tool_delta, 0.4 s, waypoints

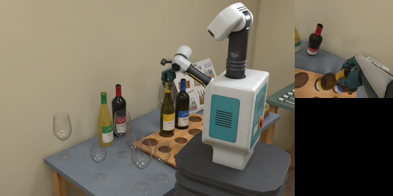R 111 682 1773, 0 100 0, -50 0 87, 20, tips 15 29 126, 22 65 126, 2 64 125, -10 40 66, -22 39 60. Base. Camera 989, 0 39 92, 100 0 0

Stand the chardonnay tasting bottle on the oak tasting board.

R500500508500500500486t501530490i499485495m502487494r500500500l501500500 B501500500
